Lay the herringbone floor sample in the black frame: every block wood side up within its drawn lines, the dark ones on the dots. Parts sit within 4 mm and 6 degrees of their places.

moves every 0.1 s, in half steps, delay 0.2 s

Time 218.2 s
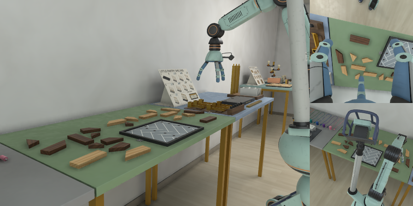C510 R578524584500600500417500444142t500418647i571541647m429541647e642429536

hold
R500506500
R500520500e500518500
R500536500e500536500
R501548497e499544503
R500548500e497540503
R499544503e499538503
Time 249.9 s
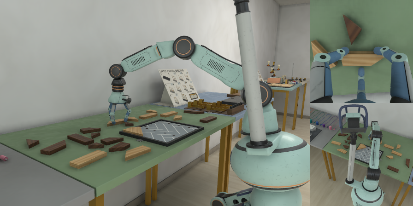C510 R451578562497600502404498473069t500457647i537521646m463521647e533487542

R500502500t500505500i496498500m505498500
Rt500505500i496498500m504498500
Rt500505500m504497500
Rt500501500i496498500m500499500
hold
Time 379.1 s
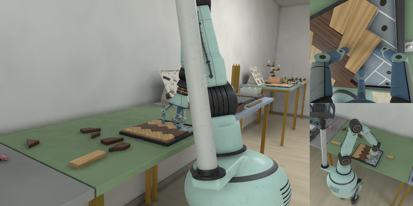C510 R521576541471596496595529514071t500457647i538522647m462522647e534448490

E360504
E377503
E406503
E441502
hold
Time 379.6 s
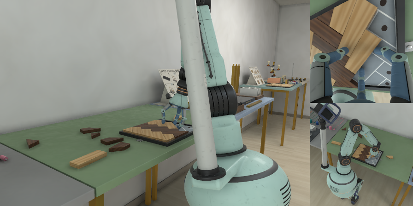C510 R521576541471596496595529514071t500457647i538522647m462522647e534448490

hold
hold
hold
hold
hold
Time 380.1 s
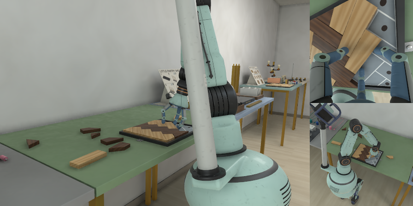C510 R521576541471596496595529514071t500457647i538522647m462522647e534448490

R502490501
R504480499
R501474496503498499500
R490474491504492495500
R468482471508476488500
R443492448512460483500
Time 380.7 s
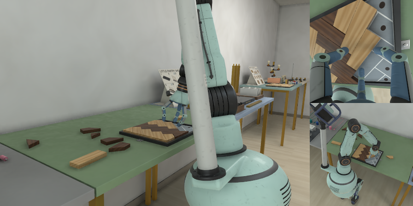C510 R521572541472596496595528515071t500457647i538522647m462522647e534447487

R423498427512444481500
R409500412513432479500
R403500403513426479500
R404500401508424482500
R404500400504424489500
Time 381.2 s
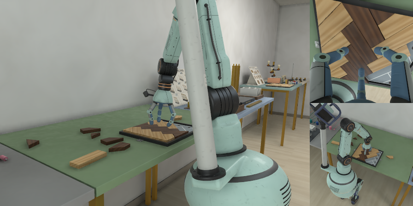C510 R503570523491600499579507560071t500457647i538522647m462522647e534444472

R407500398500424494500
R411500393499424497500
R416502391498424499500
R418502391496424499500
R418502389496424499500
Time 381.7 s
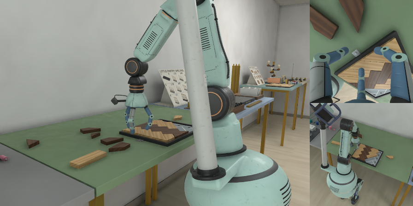C510 R481570499501600502527498596071t500457647i538522647m462522647e533444471

R421502388496424499500
R426502385494424498500
R428504386494426498500
R428506386494426498500
R435512401494434498500
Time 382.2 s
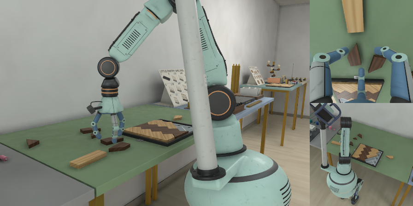C510 R458570466502600501451500587071t500457647i538522647m462522647e520447470

R447520418496444499500
R463522444496462501500
R481516473496480501500
R493508489
R499504497
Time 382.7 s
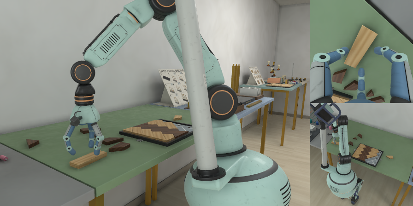C510 R444574444503600499415503553071t500457647i538522647m462522647e504453463

hold
hold
hold
R502504501
R504508499
R504512499
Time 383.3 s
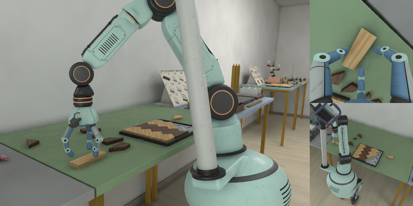C510 R443575444503600499414503551071t500457647i538522647m462522647e503454462

R504516499
R502516501
R500514500t500501500
R500510500t500504499i495497499m505497499
Rt500505500i496498500m504497500
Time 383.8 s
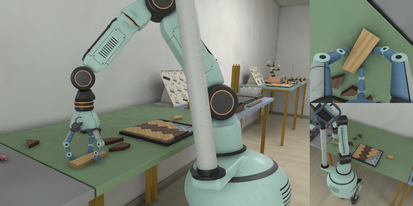C510 R444579443503600499414503552071t500457647i538522647m462522647e501455462

Rt500505500i496498500m504497500
Rt500505500i496498500m504498500
Rt500505500i496498500m504498500
Rt500505500i496498500m504498500
Rt500499500i496497500m504498500
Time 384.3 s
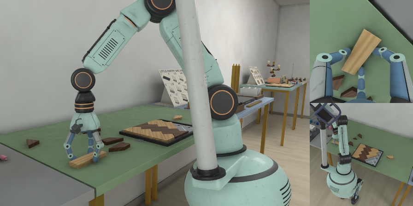C510 R444580443503600499414503552059t500463647i533519646m467519646e501456462

Rt500499500i496497500m500499500
Ri496497500
Rt500506498i498498499m502498499
Rt500510498i495496498m508495498
Rt500513497i492494497m511493497
R500490500
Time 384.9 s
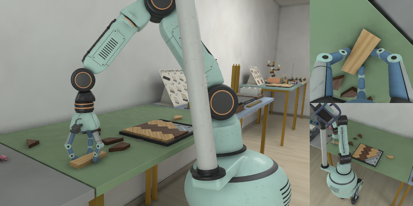C510 R444579443503600499414503552055t500462647i528517647m469518646e501456462

R500476500i491493497m508493497
R502464507500504500500i493493497
R505462518500510500500
R511470544500524500500
R518482573502540501500i497493498m504493498
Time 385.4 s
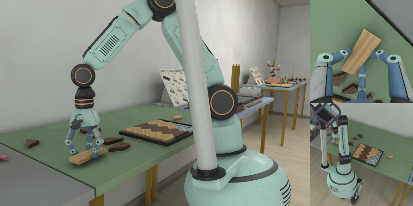C510 R444575444503600499415503552047t500465647i523517645m476517645e504454463

R529494600502552501500i496493498
R538500617504560501500
R546500624504568501500
R552498618501568503500
R562500615502568501500
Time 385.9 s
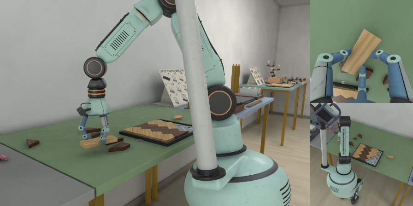C510 R450571466501600499442502581046t500465647i523517645m477517645e513450470

R569500613503566499500
R575500606503566499500
R582500604503568499500
R590500599503568499500
R597500590502568501500
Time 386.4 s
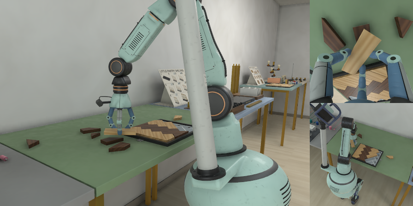C510 R467571496500600499501501600046t500465647i523517645m477517645e524446474

R604500582499568504500
R611500578498568508500
R616500569496568511500
R619500560494566513500
R624502553491566514500
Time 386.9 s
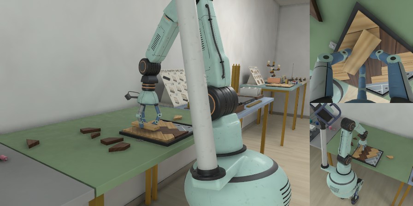C510 R494571520495600498561505579046t500465647i523517645m477517645e532444473

R624504545489564515500
R613504534487558515500
R593506524488548511500
R565506515491532508500
R533506509496516505500
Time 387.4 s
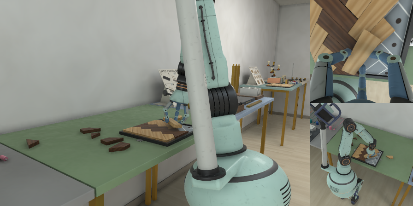C510 R525571532478597496593522529046t500465647i523517645m477517645e535445478

R511504504
hold
hold
hold
hold
